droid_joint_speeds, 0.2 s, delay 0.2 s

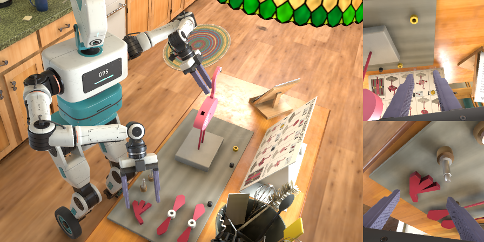R joints 98 32 -99 92 -119 87 -87, 616 -214 56, 49 -30 -82, 51 86 0, 98. L joints 134 73 -105 133 -103 91 -104, 454 334 199, 64 20 -74, -32 95 -2, 40. Torso joints 340. Base. Camera 1179 -774 1148, -46 60 -66, 74 67 9

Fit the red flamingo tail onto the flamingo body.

[-0.05, 0.00, -0.03, 0.00, -0.05, -0.04, 0.04, 0.23, 0.00, 0.00, 0.00, 0.00, 0.00, 0.00, 0.00, 0.68, 0.000, 0.000, 0.000, 0.00]
